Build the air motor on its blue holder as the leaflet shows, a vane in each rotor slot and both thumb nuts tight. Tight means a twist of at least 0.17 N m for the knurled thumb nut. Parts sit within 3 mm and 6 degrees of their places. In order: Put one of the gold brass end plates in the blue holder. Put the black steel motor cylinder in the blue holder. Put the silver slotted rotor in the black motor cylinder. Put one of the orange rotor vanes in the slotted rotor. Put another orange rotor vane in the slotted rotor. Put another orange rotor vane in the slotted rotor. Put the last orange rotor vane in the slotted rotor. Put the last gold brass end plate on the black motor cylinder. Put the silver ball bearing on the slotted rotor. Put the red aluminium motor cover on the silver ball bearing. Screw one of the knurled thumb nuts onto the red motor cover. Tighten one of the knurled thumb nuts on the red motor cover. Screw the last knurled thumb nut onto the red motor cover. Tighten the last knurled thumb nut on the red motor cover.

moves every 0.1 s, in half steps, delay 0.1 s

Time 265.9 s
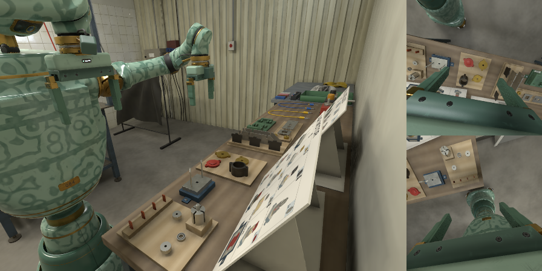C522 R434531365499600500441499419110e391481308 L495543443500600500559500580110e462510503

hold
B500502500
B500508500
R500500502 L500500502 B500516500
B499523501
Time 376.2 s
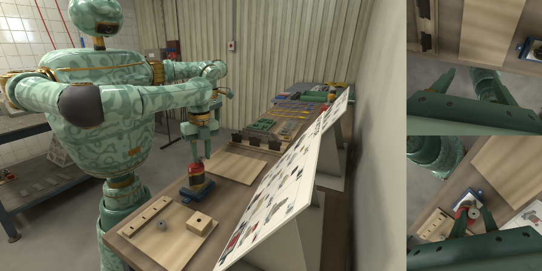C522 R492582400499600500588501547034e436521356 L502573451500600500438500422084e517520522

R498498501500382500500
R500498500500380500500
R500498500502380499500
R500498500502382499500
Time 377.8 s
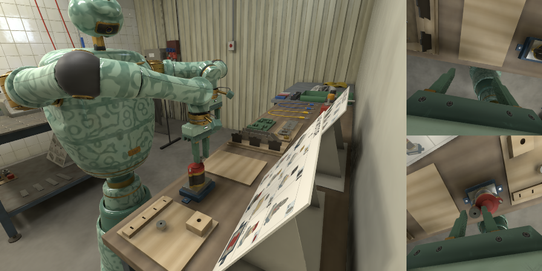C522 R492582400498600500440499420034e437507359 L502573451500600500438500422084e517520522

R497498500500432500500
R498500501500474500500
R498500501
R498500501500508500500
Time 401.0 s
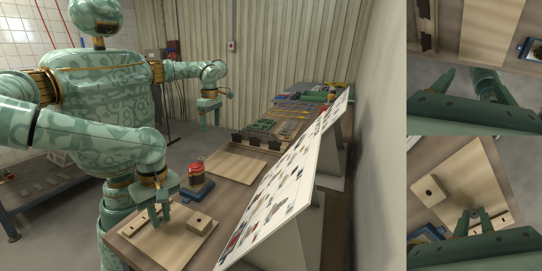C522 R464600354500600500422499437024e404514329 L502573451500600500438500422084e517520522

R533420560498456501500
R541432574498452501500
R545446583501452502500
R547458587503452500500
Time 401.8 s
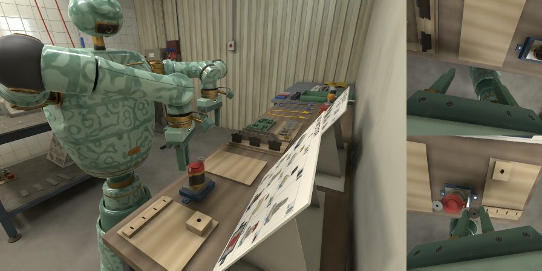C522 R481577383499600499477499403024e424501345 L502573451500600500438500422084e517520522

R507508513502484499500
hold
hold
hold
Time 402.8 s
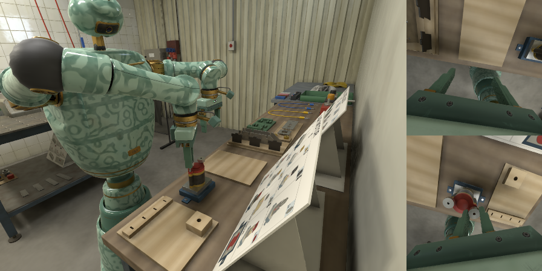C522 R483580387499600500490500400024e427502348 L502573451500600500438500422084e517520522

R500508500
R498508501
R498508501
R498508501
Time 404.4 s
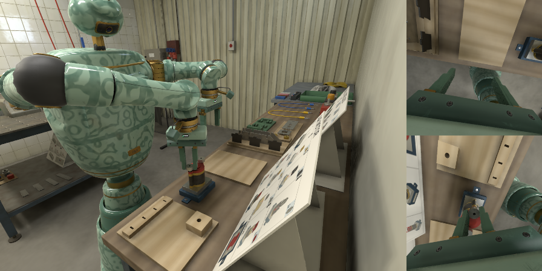C522 R483582387499600499406499533024e427510346 L502573451500600500438500422084e517520522

R500502500500620500500
R500502500500620500500
R500500500500622500500
R500500500500622500500
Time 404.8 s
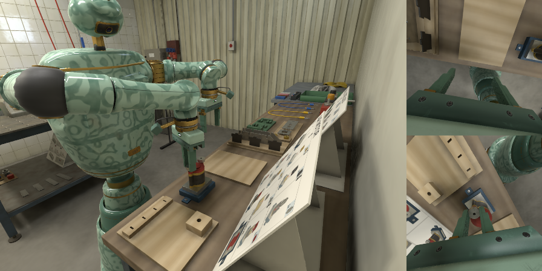C522 R483582387499600500467500594024e427514345 L502573451500600500438500422084e517520522

R500500500500622500500
R500500500500618500500
R500500500500618500500e495532496
R500500500500620500500
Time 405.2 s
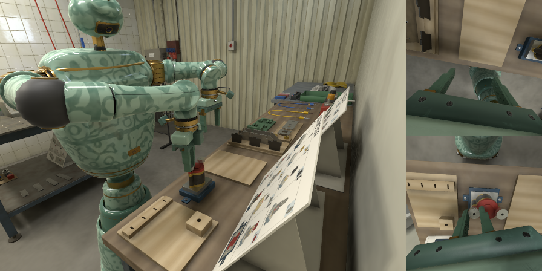C522 R483582387499600500544500590024e426518344 L502573451500600500438500422084e517520522

R500500500500620500500
R500500500500618500500
R500500500500620500500
R499500498500620500500
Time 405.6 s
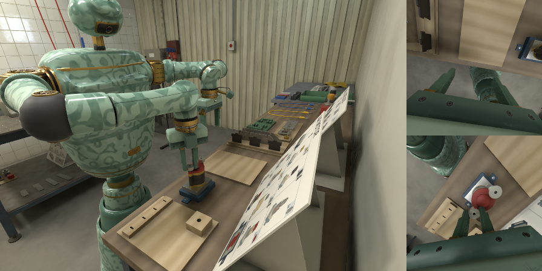C522 R483582388499600500599501511024e426526344 L502573451500600500438500422084e517520522

R499500498500620500500
R499500498500612500500
R499500498500570500500
R499500498500526500500
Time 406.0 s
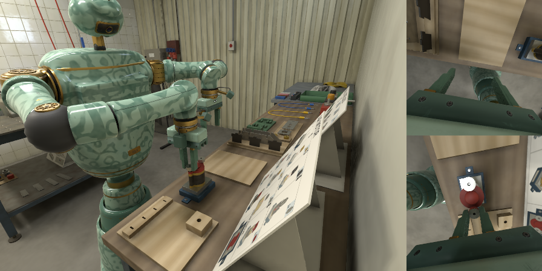C522 R483582388500600500575500434024e425531345 L502573451500600500438500422084e517520522

hold
hold
R499500498500498500510
hold
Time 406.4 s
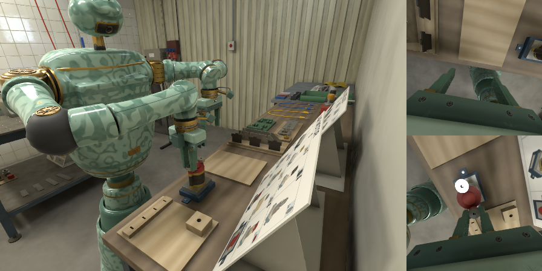C522 R483582388500600500572500430024e425531345 L502573451500600500438500422084e517520522

hold
hold
R500500503500492500500
R500500503500450500500
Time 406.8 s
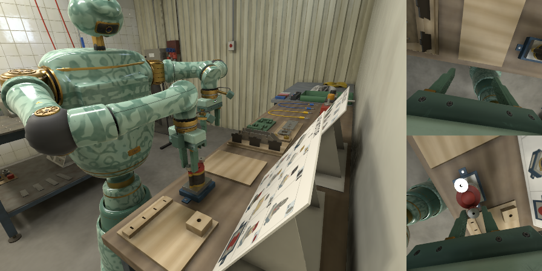C522 R483583387499600500572500431034e425531345 L502573451500600500438500422084e517520522

R498498501500406500500
R500496500500384500500
R500498500500380500500
R498498501500380500500
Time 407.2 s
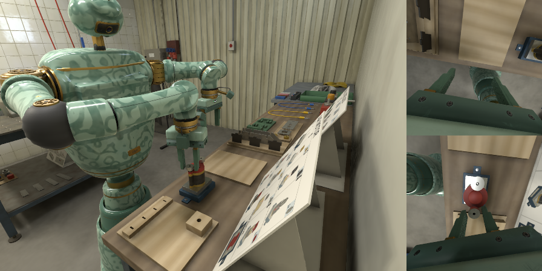C522 R483583387499600500598501482034e426526344 L502573451500600500438500422084e517520522

R498498501500380500500
R498498501500382500500e503480500
R500498500500380500500
R498498501500380500500
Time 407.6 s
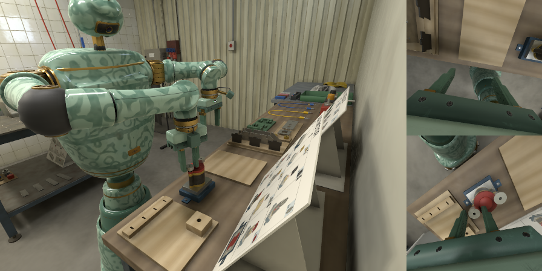C522 R483583387499600500568501574034e426519344 L502574451500600500438500422084e517520522

R500498500500382500500
R498498501501380502500
R498498501501380502500
R500498500502382499500
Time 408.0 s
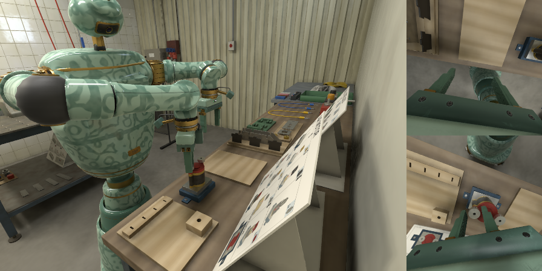C522 R483582387498600499484500599034e427514345 L502573451500600500438500422084e517520522

R500500500502382499500
R498498501500382500500
R498498501500380500500
R500498500500380500500
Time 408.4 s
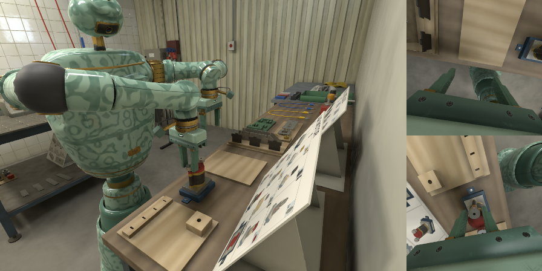C522 R483582387499600499419499559034e427510346 L502573451500600500438500422084e517520522

R500498500500380500500
R498498501500380500500
R498500501500380500500
R500500500500380500500
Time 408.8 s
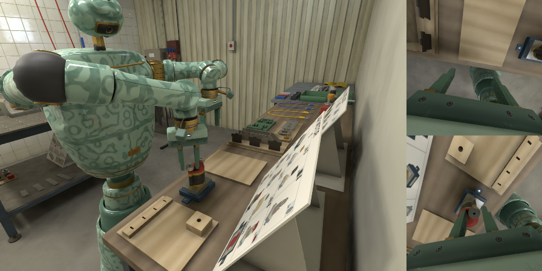C522 R483582387499600499403499474034e428506347 L502573451500600500438500422084e517520522

R500500500501382502500
R500498500501382502500
R498498501500390500481
R498498501500430500500
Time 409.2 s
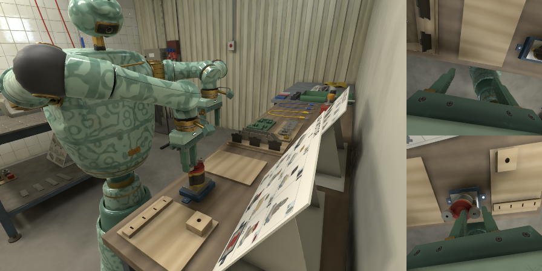C522 R483582387499600500460499409034e428504348 L502573451500600500438500422084e517520522

R500498500500474500500
hold
R498498501500508500500
R498498501500550500500
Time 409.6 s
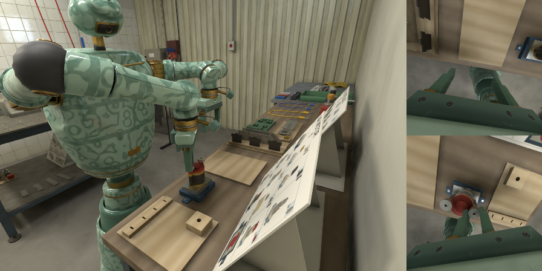C522 R483582387499600500490499400024e428503348 L502573451500600500438500422084e517520522

R498498501500596500500e498516494
R498498501500616500500
R498498501500618500500
R498498501500620500500
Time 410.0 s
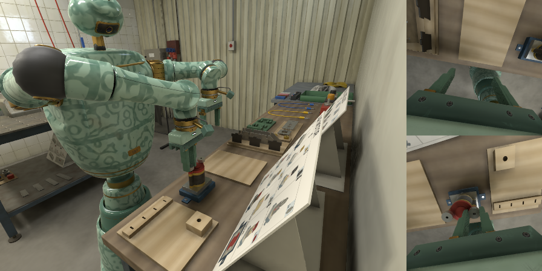C522 R483582387499600499437499422024e428505347 L502573451500600500438500422084e517520522

R498498501500620500500
R498498501500618500500
R498498501500620500500
R498498501500620500500
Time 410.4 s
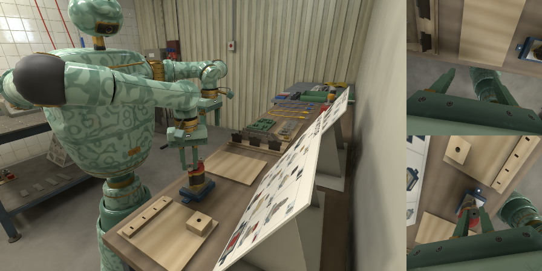C522 R483582387499600500400499501024e427508346 L502573451500600500438500422084e517520522

R498498501500620500500
R498498501500618500500
R498498501500620500500
R501498502500620500500
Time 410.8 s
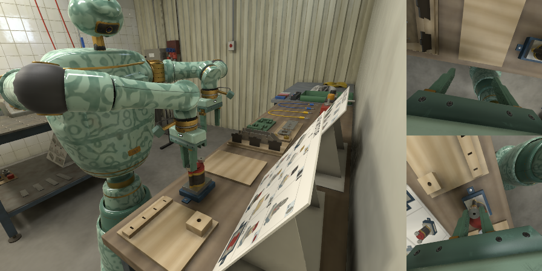C522 R483582387499600500447500585024e427513345 L502573451500600500438500422084e517520522

R501498502500620500500
R501498502500618500500e498528497
R500498500500620500500
R500498500500620500500
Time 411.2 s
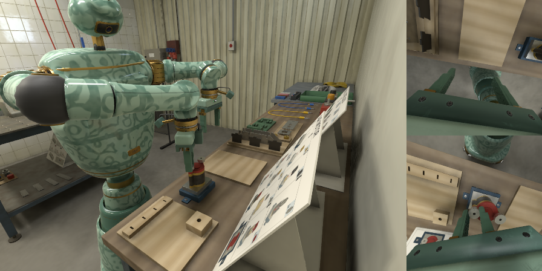C522 R483582387499600500523501597024e427517345 L502573451500600500438500422084e517520522

R501498502500620500500
R501498502500620500500
R501498502500620500500
R501498502500620500500
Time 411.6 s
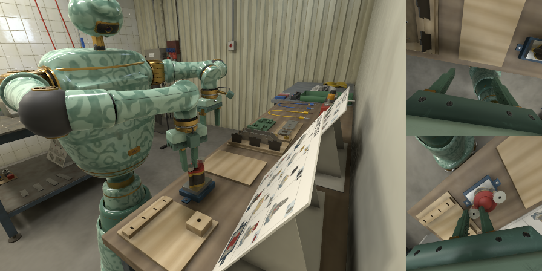C522 R483583387499600500595501532024e426523344 L502573451500600500438500422084e517520522

R500500500500618500500
R500500500500618500500
R500500500500612500500
R501500502500572500500
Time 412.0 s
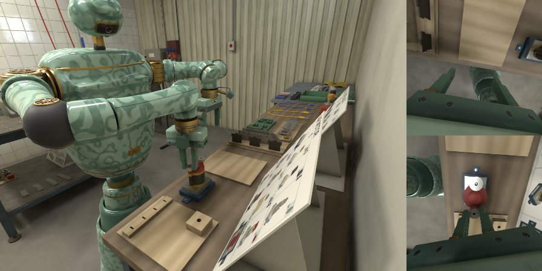C522 R483583388499600500590501457024e425528345 L502573451500600500438500422084e517520522

hold
hold
hold
R500500500500500500510
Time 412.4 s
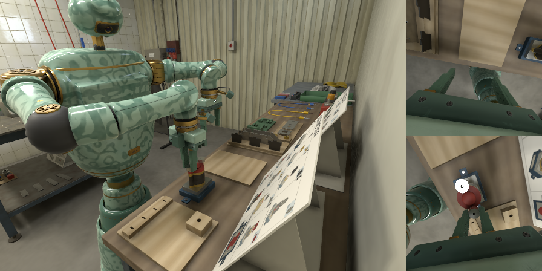C522 R483583388499600500572500431024e425530345 L502573451500600500438500422084e517520522

hold
hold
hold
R498498501500472500500
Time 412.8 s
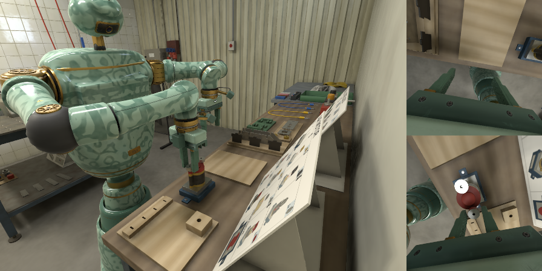C522 R483583388499600500572500430034e425530345 L502573451500600500438500422084e517520522

R498498501500424500500
R500498500500392500500
R500498500502382499500e500478497
R498498501502380499500
